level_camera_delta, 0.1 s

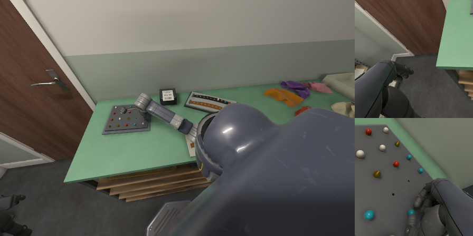R -215 575 522, 0 100 0, -39 0 92, 6, tips 18 32 107, 18 63 107, 6 43 74, -10 40 66, -21 39 59. L -454 448 18, 0 100 0, 76 0 -65, 96, tips 15 12 123, 21 -106 124, 4 -106 125, -13 -107 122, -28 -104 102. Base. Head -50 48. Camera 598, 0 75 67, 100 0 0

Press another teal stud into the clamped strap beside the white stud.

R500505500500500500494t500504500i501495501m500500500r500500500l500500500 L500500500500500500500 B500500500 E501500
